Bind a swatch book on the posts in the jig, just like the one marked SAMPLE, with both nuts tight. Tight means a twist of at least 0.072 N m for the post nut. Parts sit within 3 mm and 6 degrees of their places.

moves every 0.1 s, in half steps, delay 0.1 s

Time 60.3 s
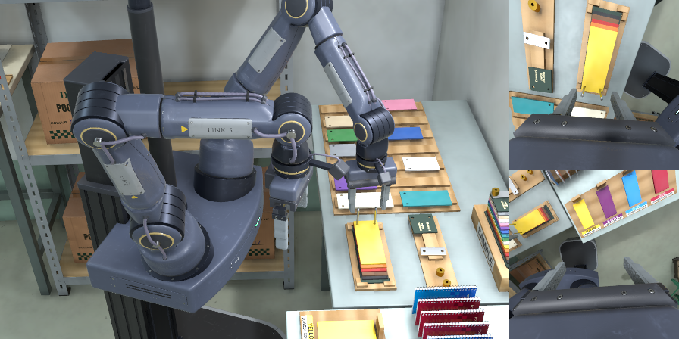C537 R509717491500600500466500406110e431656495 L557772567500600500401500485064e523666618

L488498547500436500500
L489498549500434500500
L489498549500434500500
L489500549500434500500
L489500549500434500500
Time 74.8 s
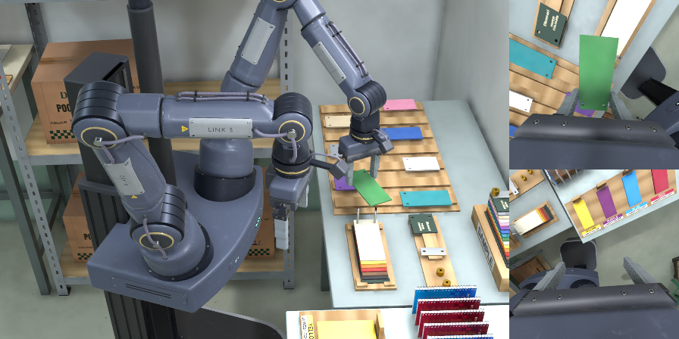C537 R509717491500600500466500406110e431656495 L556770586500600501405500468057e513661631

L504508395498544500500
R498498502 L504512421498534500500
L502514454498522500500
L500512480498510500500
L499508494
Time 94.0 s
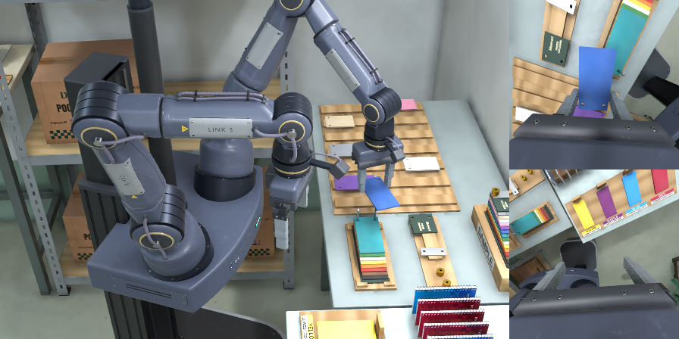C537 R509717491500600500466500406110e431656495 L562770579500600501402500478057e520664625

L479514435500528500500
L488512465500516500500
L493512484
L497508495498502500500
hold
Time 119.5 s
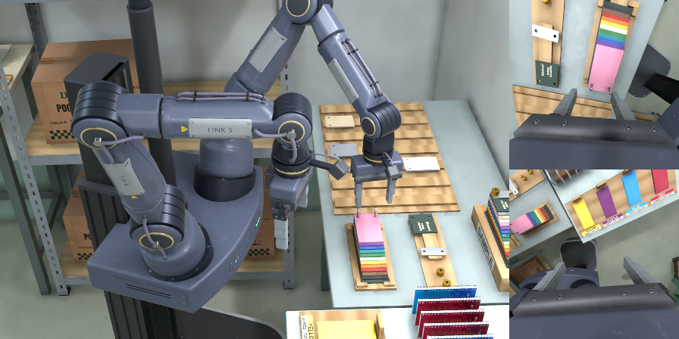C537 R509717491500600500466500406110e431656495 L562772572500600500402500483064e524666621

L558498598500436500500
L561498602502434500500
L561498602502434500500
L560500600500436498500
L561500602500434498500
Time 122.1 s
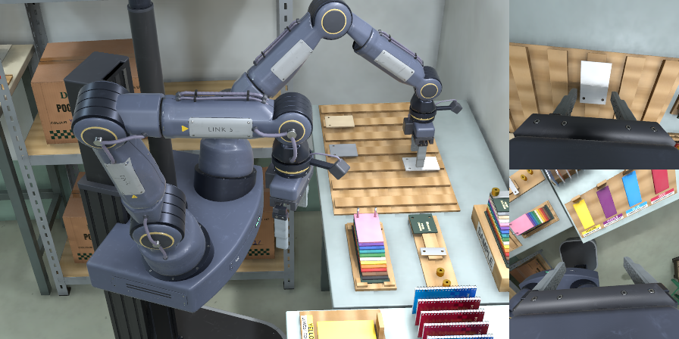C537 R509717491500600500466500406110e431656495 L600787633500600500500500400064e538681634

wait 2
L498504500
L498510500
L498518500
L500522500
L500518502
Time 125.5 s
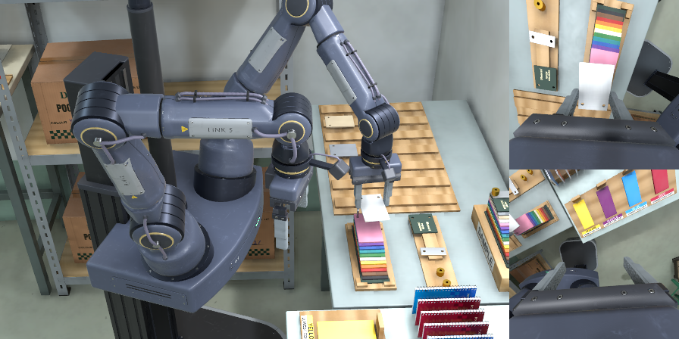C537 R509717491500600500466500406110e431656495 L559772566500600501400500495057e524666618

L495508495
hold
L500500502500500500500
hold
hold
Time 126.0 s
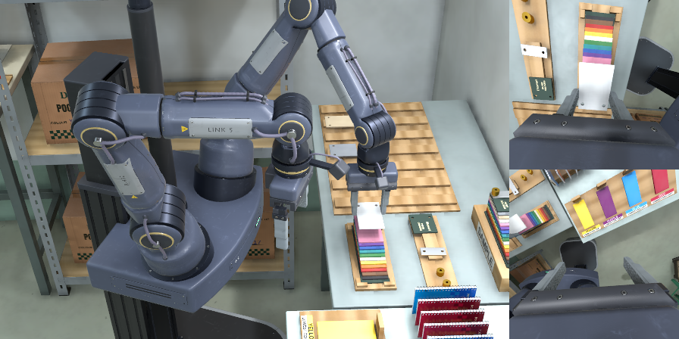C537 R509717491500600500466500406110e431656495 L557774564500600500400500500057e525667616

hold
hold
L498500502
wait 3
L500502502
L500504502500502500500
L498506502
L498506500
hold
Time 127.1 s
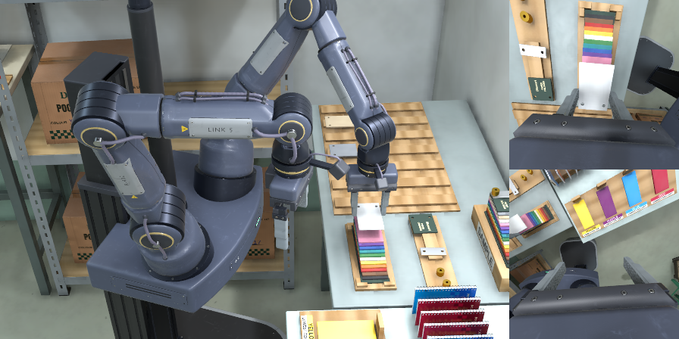C537 R509717491500600500466500406110e431656495 L557775564500600500400500501057e526667616

L500500502
hold
hold
L498504500
L498512500
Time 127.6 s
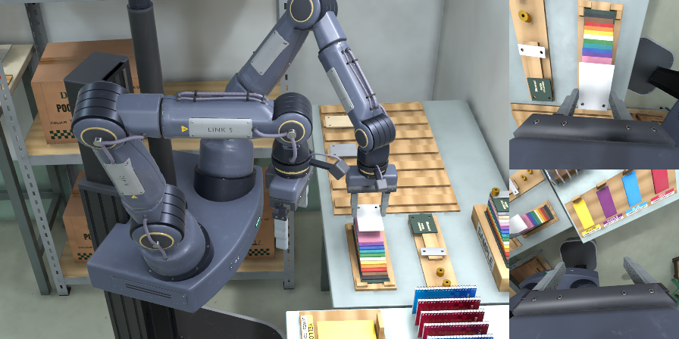C537 R509717491500600500466500406110e431656495 L557776564500600500400500501057e526667616

L498522502
L498528502
L500522502
L500512502500500500510
L498504502500500500507
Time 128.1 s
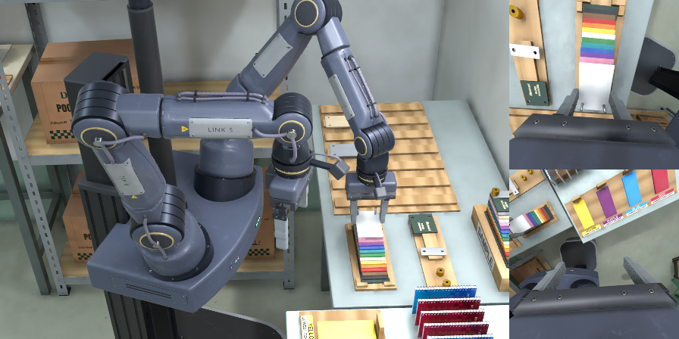C537 R509717491500600500466500406110e431656495 L557781564500600500400500501057e529669614

hold
hold
hold
hold
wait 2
L500488500
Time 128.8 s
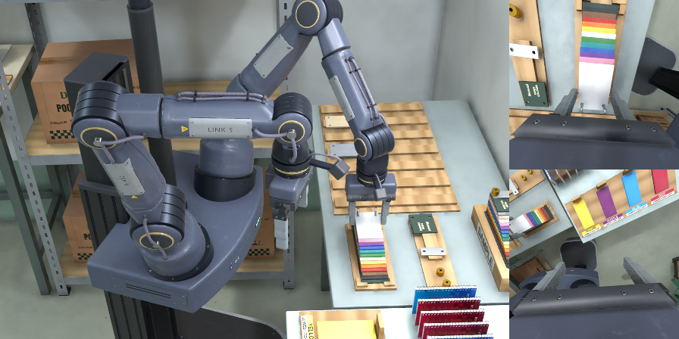C537 R509717491500600500466500406110e431656495 L557782564500600500400500501064e529670614

L500474502
L497458506500498500500
L498450514500494500500
L497462542500484500500
L495480576500472500500
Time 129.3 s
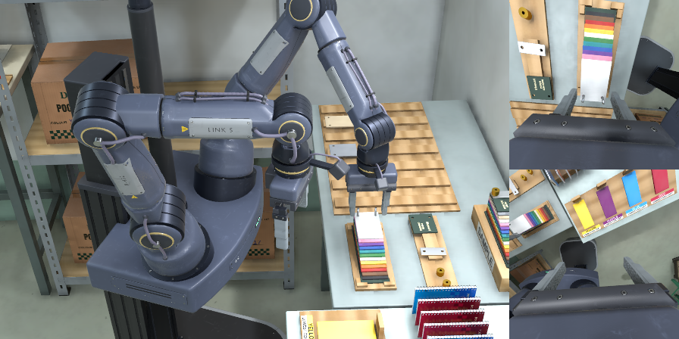C537 R509717491500600500466500406110e431656495 L557774565500600500400500499064e525667617

L493492608500462500500
L492498627500456500500
L492500639500450500500
L492498639500450500500
L491498634502452500500
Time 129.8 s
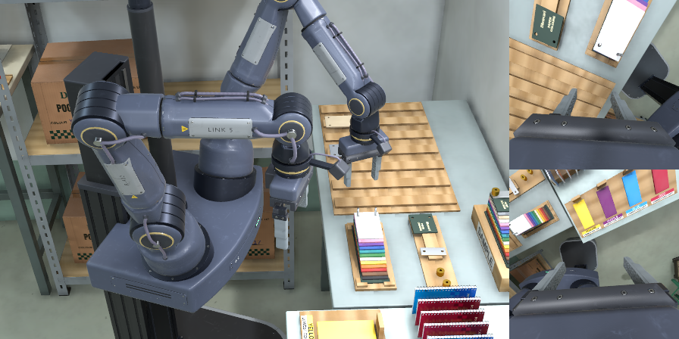C537 R509717491500600500466500406110e431656495 L556772594500600500407500463064e512661633

L491500634502452500500
L492500637500450500500
L493498635500450500500
L493498635502452500500
L491498634502452500500
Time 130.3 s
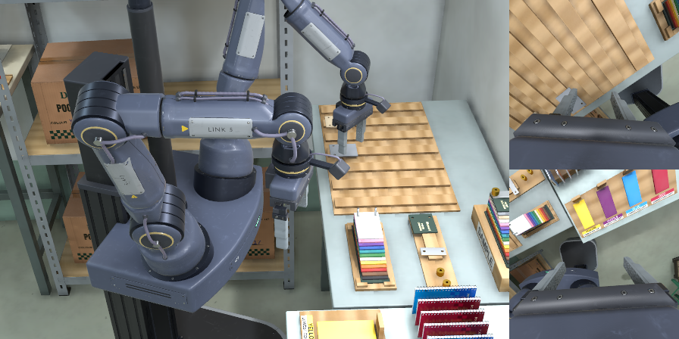C537 R509717491500600500466500406110e431656495 L554772631500600499434499425064e499658643

L493500635502450500500
L492504637500450500500
L493516635500452500500
L492530628502454500500
L492540612502460500500
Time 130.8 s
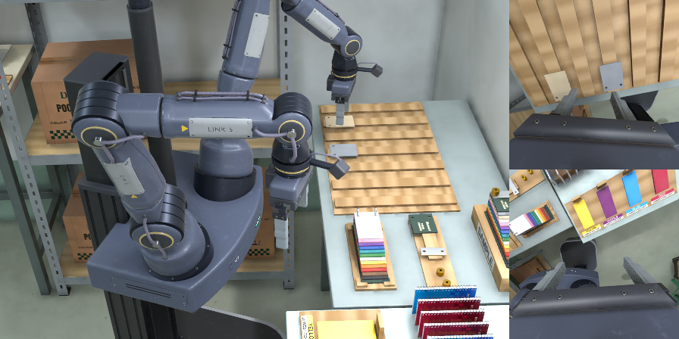C537 R509717491500600500466500406110e431656495 L552773668500600499474499403064e501660646

L495544586502468500500
L497540554502480500500
L497534528500490498500
L499522508
L498514500
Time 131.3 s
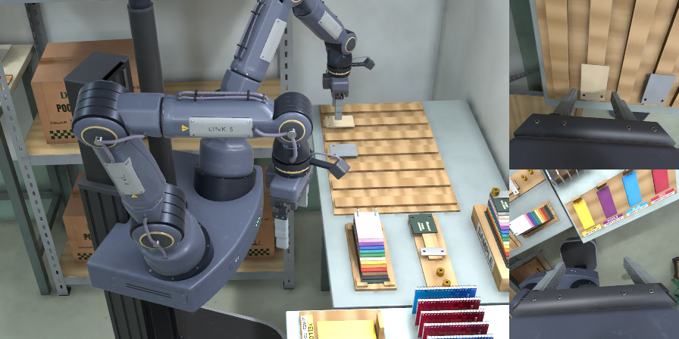C537 R509717491500600500466500406110e431656495 L552784689500600499500499400064e512668653

L498508498
L498504498
hold
hold
hold
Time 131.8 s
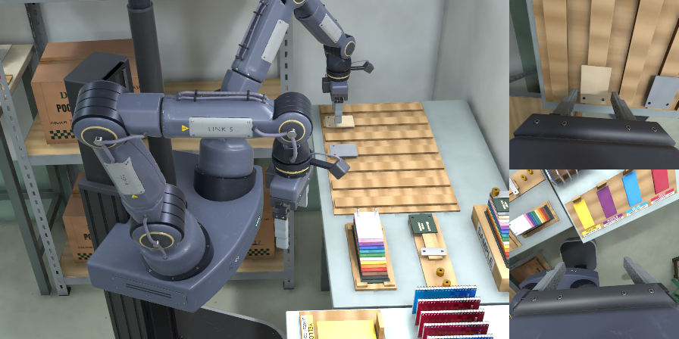C537 R509717491500600500466500406110e431656495 L551787689500600499500499400064e514669654

hold
hold
L498498498
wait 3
L498502500
L498510500502500500500
L498520500
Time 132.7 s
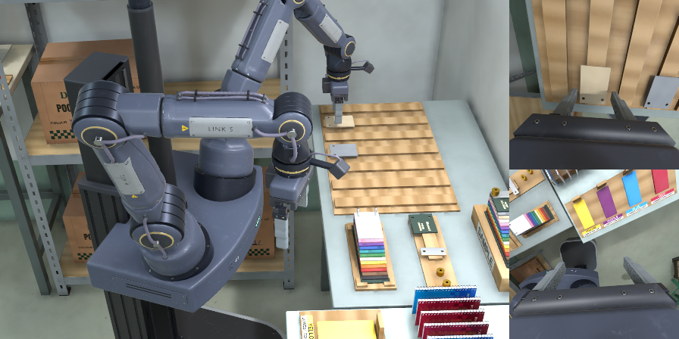C537 R509717491500600500466500406110e431656495 L552787689500600500500500400064e514669654

L500524500
L500518500
L498508500
hold
L498500498
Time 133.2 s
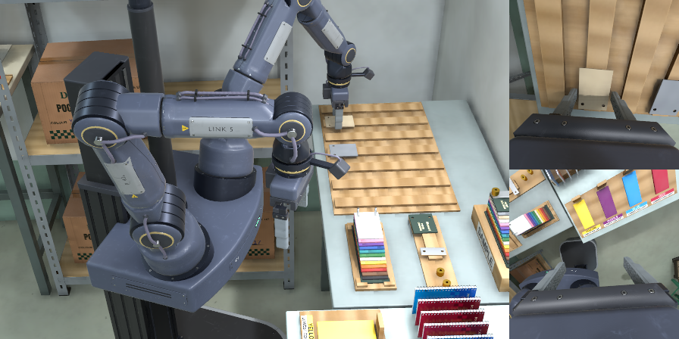C537 R509717491500600500466500406110e431656495 L552792689500600500500500400064e517672655

L498500500500500500483
hold
L498498500
hold
hold
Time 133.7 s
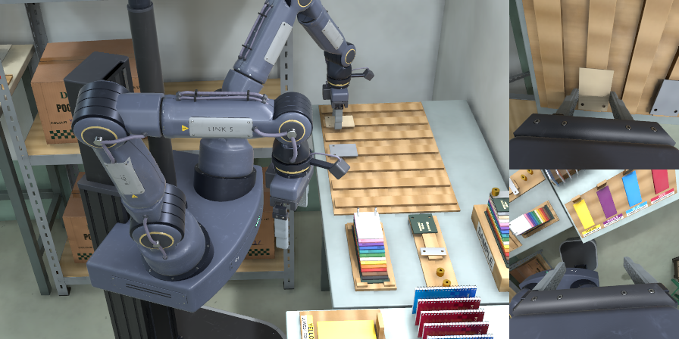C537 R509717491500600500466500406110e431656495 L552792689500600500500500400057e517672655

hold
L499490496
L498476486500504500500
L499454457500514500500
L500434429500526500500
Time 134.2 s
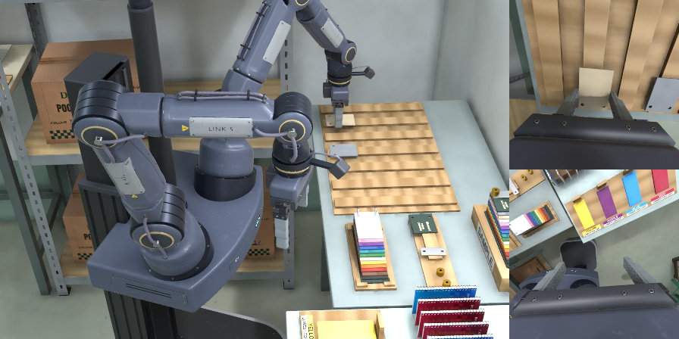C537 R509717491500600500466500406110e431656495 L552789686500600500497500400057e515670654

L503422401500536500500
L504424385500542500500
L503444379500544502500
L503462377498544502500
L503482379498544500500
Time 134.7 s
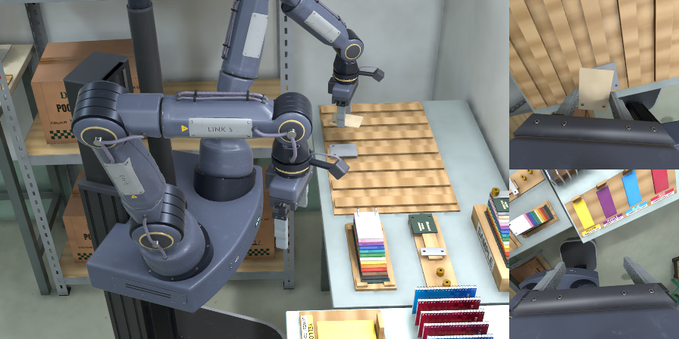C537 R509717491500600500466500406110e431656495 L553771657500600501462501408057e499659645

L503494377498546500500
L505498377500544500500
L506498375500544500500
L503500377498544500500
L503500379498544500500
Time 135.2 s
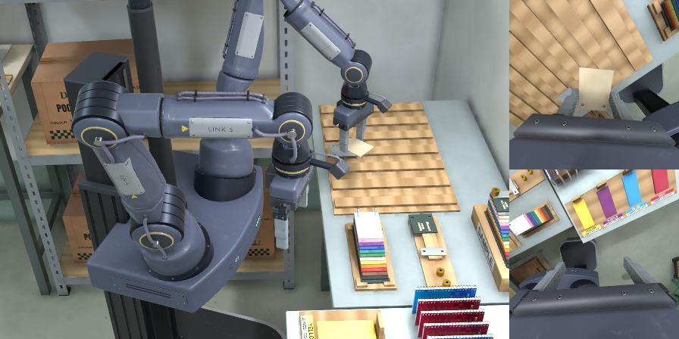C537 R509717491500600500466500406110e431656495 L555770624500600501427501432057e499658641

L503500377498544500500
L504498375498546500500
L505498377498544500500
L503498377498544500500
L504500383498542500500
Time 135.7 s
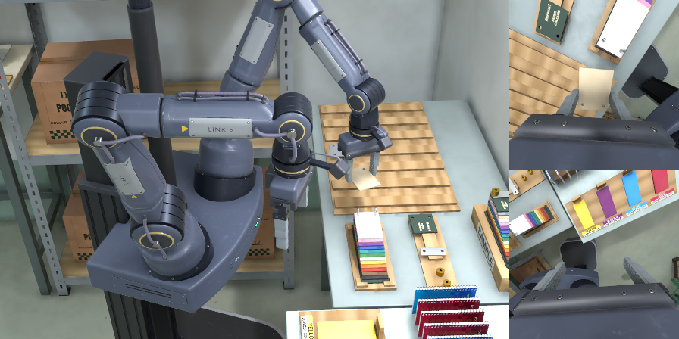C537 R509717491500600500466500406110e431656495 L556770590500600501405500468057e511660632

L504504387500542500500e554524447
L502510407500534500500
L502514433498524500500
L501512462498514500500
L501510484498506500500
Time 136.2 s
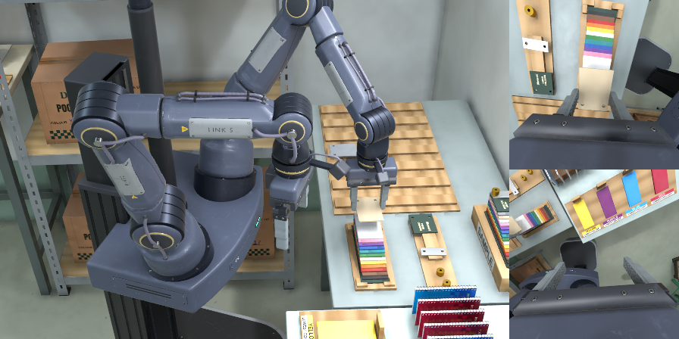C537 R509717491500600500466500406110e431656495 L557773565500600500400500499057e524666618

L500506498
L498504502500500500500
hold
hold
L500498502
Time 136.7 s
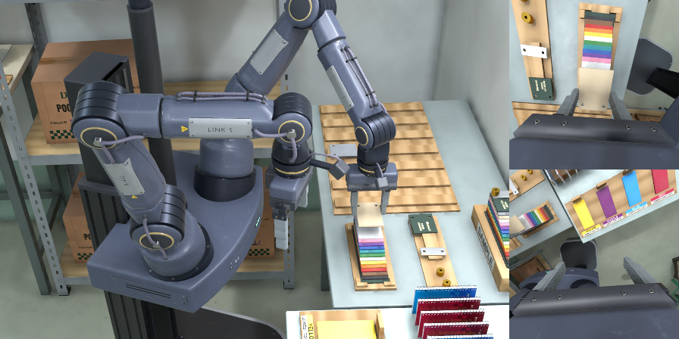C537 R509717491500600500466500406110e431656495 L557774564500600500400500500057e525667616

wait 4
L497500504
hold
hold
hold
L500500500
L500504500500502500500
L498506500
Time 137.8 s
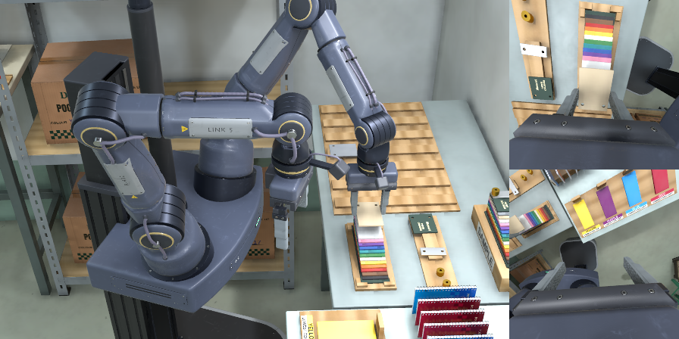C537 R509717491500600500466500406110e431656495 L557774564500600500400500500057e525667617

L498506500
hold
hold
hold
L498504502
L498510502
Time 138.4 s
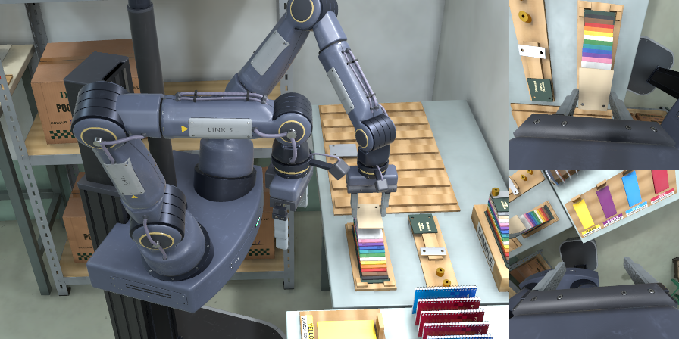C537 R509717491500600500466500406110e431656495 L557776564500600500400500501057e526668616

L500518502
L500524502
L498518502
L498508500500500500510
L498502500500500500507
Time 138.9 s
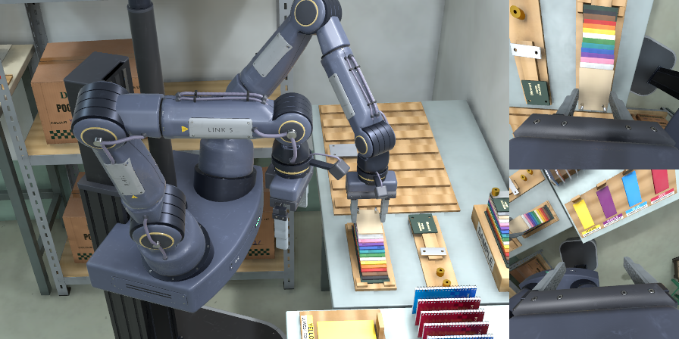C537 R509717491500600500466500406110e431656495 L557780564500600500400500501057e528669614

hold
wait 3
L500500502
hold
hold
hold
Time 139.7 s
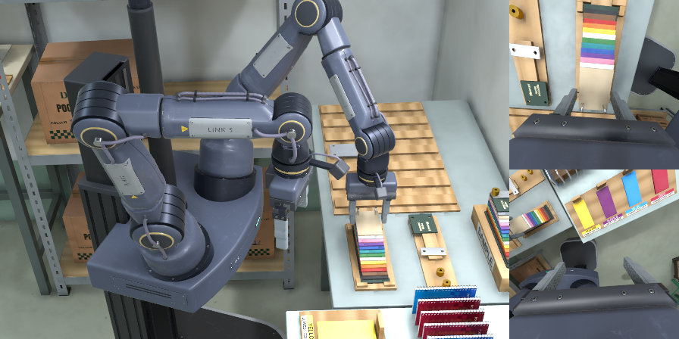C537 R509717491500600500466500406110e431656495 L558781564500600500400500501064e529670614

L498488502
L498474502
L497462508500496498500
L497456518500490498500
L495466550500476500500
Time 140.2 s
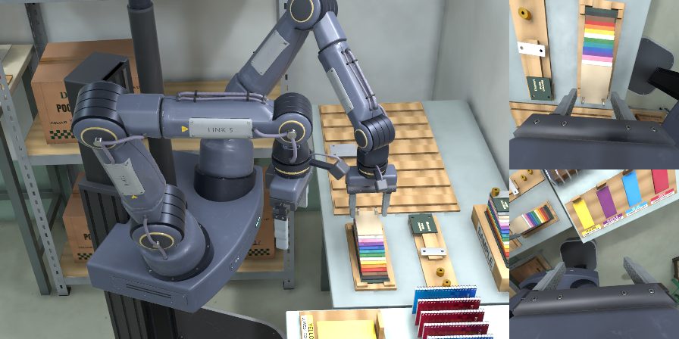C537 R509717491500600500466500406110e431656495 L557775565500600500400500499064e526668616

L494482582500460500500
L490494604500446500500
L490498616500440500500
L490498624500436500500
L491498622500438500500
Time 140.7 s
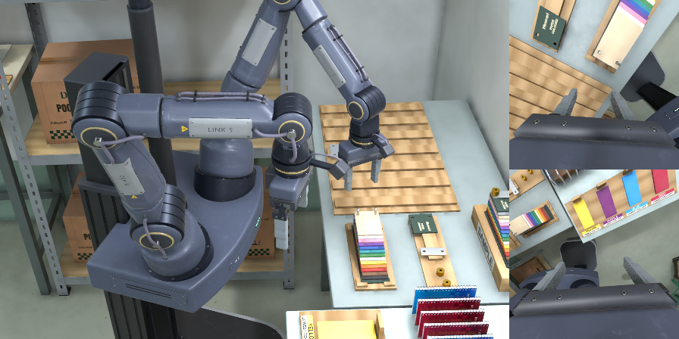C537 R509717491500600500466500406110e431656495 L556772590500600500411500455064e514661629

L491500622500438500500
L489500622502436502500
L488500626502436502500
L490504626502436500500
L489518620500438500500
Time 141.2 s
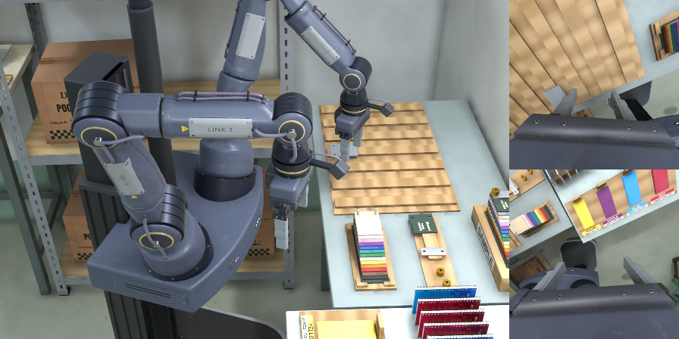C537 R509717491500600500466500406110e431656495 L553772624500600500452500412064e501658640

L490532616500440500500
L493540600502450500500
L493542576502462500500
L494538546502476498500
L498532522502490498500
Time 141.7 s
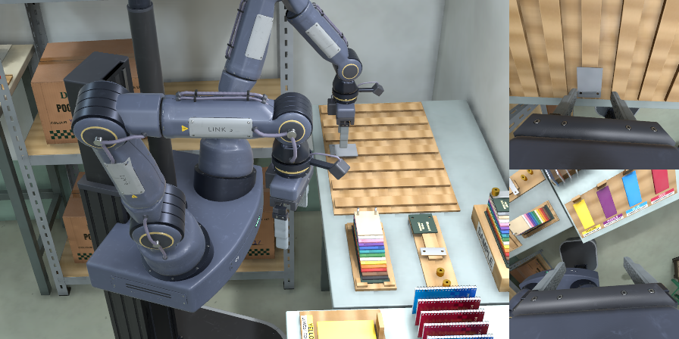C537 R509717491500600500466500406110e431656495 L551782650499600500497500400064e504660643

L499524506
L498516502500500500500
L498508500
hold
hold
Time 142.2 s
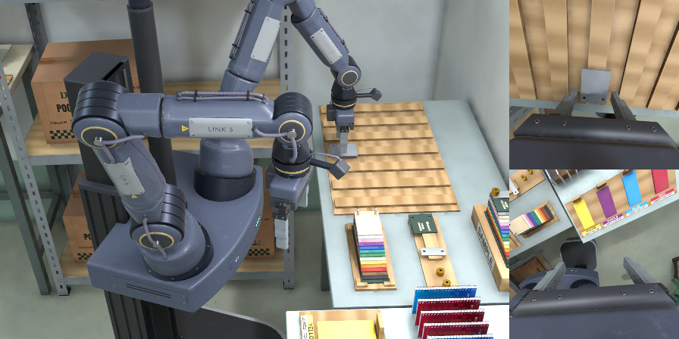C537 R509717491500600500466500406110e431656495 L551787652499600500500500400064e509663644

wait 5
L498498498
hold
hold
hold
L498504502
L498512500
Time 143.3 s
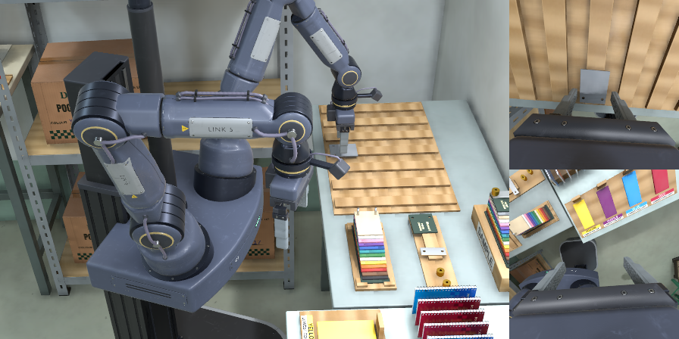C537 R509717491500600500466500406110e431656495 L551787652499600500500500400064e509663644

L500520500
L500524500
L498520500500500498500
L498512500
hold
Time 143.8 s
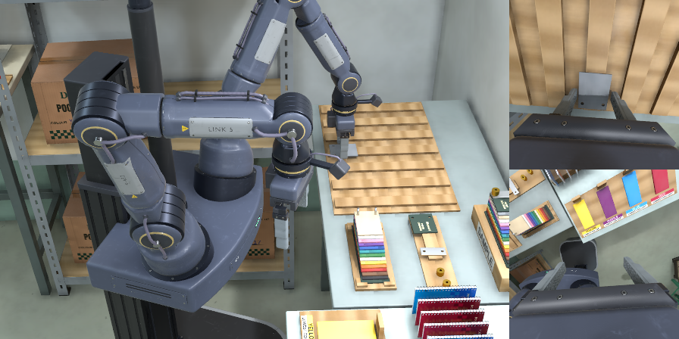C537 R509717491500600500466500406110e431656495 L552792652500600500500500400064e514665644

hold
L498498500500500500483
hold
hold
hold
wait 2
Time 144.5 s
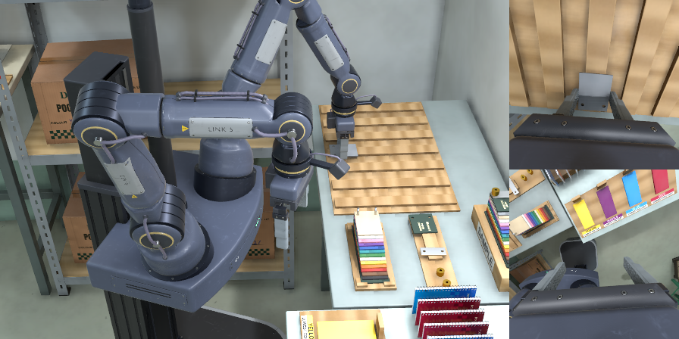C537 R509717491500600500466500406110e431656495 L552792652500600500500500400057e514665644

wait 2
L497488493500502500500
L499474484500508500500
L502448456500524500500
L503428423500540500500
L504420397500552500500
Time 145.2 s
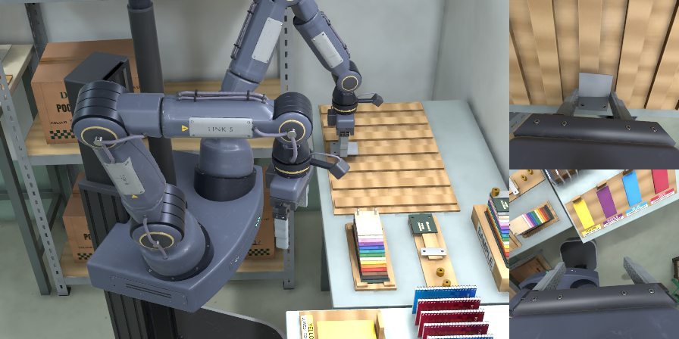C537 R509717491500600500466500406110e431656495 L552787647500600500491500400057e509662643

L506428385500558500500
L507448379498562502500
L507470379498562502500
L507488379500562500500
L508496375500564500500
